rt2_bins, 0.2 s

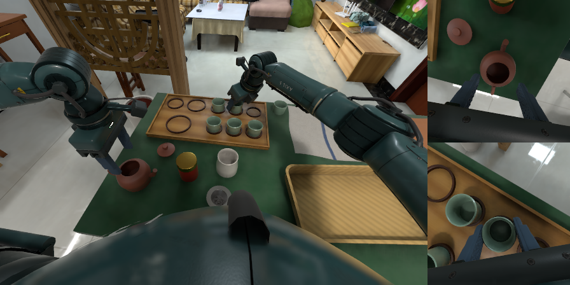R 657 4 39, 30 29 -91, 70 -71 0, 50. L 316 265 116, -1 -1 -100, -100 -9 1, 65. Base. Head 8 50. Camera 106 11 459, 64 9 -76, 14 -99 0

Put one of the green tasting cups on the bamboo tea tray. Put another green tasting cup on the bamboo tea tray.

0 128 128 127 128 128 128 144 128 128 128 128 128 128 105 128 128 128 128 128
